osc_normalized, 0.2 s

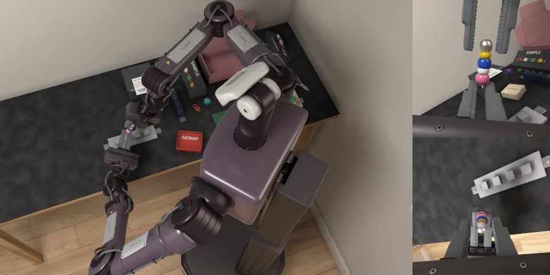R 483 -24 205, 42 21 -88, -75 -47 -47, 30. L 505 -3 149, 41 -91 3, -81 -38 -45, 11. Base. Camera -70 465 1521, 21 -39 -90, -87 -50 2

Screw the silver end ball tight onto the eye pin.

[0.000, 0.000, 0.000, -0.207, -0.094, 0.419, 0.55, -0.002, 0.000, 0.001, 0.000, 0.000, 0.000, 1.00, 0.000, 0.000, 0.000]
